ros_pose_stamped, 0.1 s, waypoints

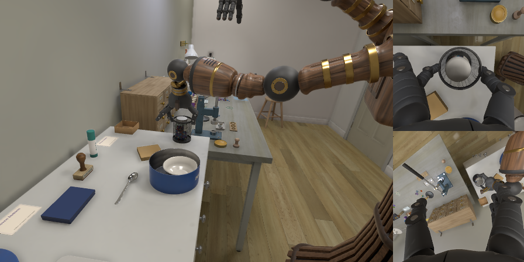R 666 25 1347, 0 0 -100, 0 100 0, 126, tips 0 -75 145, 23 74 147, 0 74 147, -23 74 147. L 769 191 943, 13 -35 -93, -94 -34 0, 73, tips 0 49 145, 23 -97 134, 0 -42 147, -23 -100 131. Camera 299 905 1274, 44 -80 -40, -86 -51 7
right_pose: {position: {x: 0.6661, y: 0.0249, z: 1.3470}, orientation: {x: -0.001, y: -1.000, z: 0.000, w: 0.000}}
right_gripper: {position: 0.1261}
right_thumb: {thumb_x: 0.0000, thumb_y: -0.0753, thumb_z: 0.1451}
right_index: {index_x: 0.0230, index_y: 0.0736, index_z: 0.1467}
right_middle: {middle_x: 0.0000, middle_y: 0.0736, middle_z: 0.1467}
right_ring: {ring_x: -0.0230, ring_y: 0.0736, ring_z: 0.1467}
left_pose: {position: {x: 0.7692, y: 0.1911, z: 0.9431}, orientation: {x: 0.805, y: -0.562, z: 0.157, w: 0.110}}
left_gripper: {position: 0.0731}
left_thumb: {thumb_x: 0.0000, thumb_y: 0.0493, thumb_z: 0.1453}
left_index: {index_x: 0.0230, index_y: -0.0973, index_z: 0.1338}
left_middle: {middle_x: 0.0000, middle_y: -0.0415, middle_z: 0.1467}
left_ring: {ring_x: -0.0230, ring_y: -0.1000, ring_z: 0.1311}

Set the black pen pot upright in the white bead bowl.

right_pose: {position: {x: 0.6663, y: 0.0263, z: 1.3466}, orientation: {x: 0.000, y: -1.000, z: 0.000, w: 0.000}}
left_pose: {position: {x: 0.7692, y: 0.1930, z: 0.9487}, orientation: {x: 0.806, y: -0.560, z: 0.157, w: 0.109}}
left_gripper: {position: 0.0571}
left_thumb: {thumb_x: 0.0000, thumb_y: 0.0313, thumb_z: 0.1433}
left_index: {index_x: 0.0230, index_y: -0.0911, index_z: 0.1388}
left_middle: {middle_x: 0.0000, middle_y: -0.0157, middle_z: 0.1417}
left_ring: {ring_x: -0.0230, ring_y: -0.0915, ring_z: 0.1378}
